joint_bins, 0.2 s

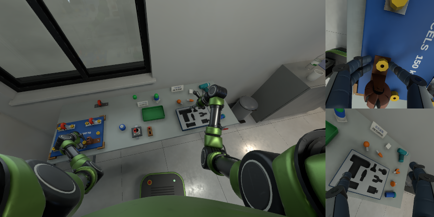R joints 14 13 100 26 -108 33, 620 -295 270, 63 -7 -78, 53 -70 48, 126, tips 0 -75 146, 12 74 147, -12 74 147. L joints 51 14 62 31 -47 128, 431 594 42, -1 0 -100, 96 26 0, 36, tips 0 27 146, 12 -26 146, -12 -26 147. Torso joints 796. Base. Camera 104 -3 988, 54 -4 -84, -6 -100 0

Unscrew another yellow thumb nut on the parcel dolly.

128 128 128 128 128 128 255 128 128 128 128 128 128 128 128 128 134 130 125 133 123 115 73 128 128 128 128 128 128 128 128 128 128 128 128 128
